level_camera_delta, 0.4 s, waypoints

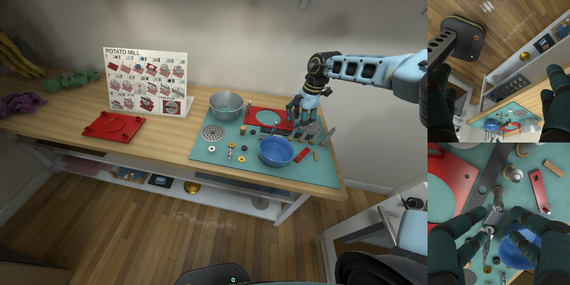R 328 443 498, 0 100 0, 29 0 -96, 28, tips 19 -22 131, 19 22 131, -19 22 131, -19 -22 131. L -498 252 37, 20 97 12, -51 0 86, 112, tips 19 66 131, 19 -66 131, -19 -66 131, -19 66 131. Base. Camera 1414, 0 76 65, 100 0 0

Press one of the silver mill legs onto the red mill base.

R501530503499500500501t500500500i500500500m500500500r500500500 L500500500
